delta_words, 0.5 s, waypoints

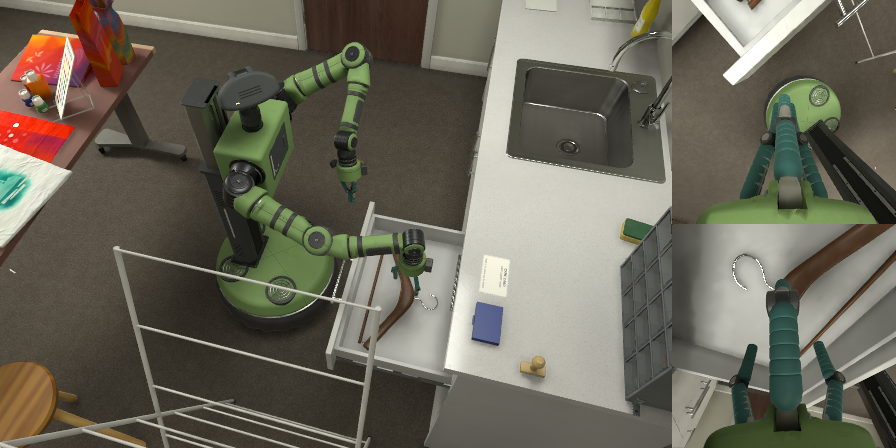R 191 1513 811, 5 100 -2, -71 2 -70, 89. L 6 1490 1133, 9 93 -36, -44 -29 -85, 2. Camera 1638, -3 82 57, 100 4 0

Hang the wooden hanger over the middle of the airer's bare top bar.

R down 51 L down 51 close 2
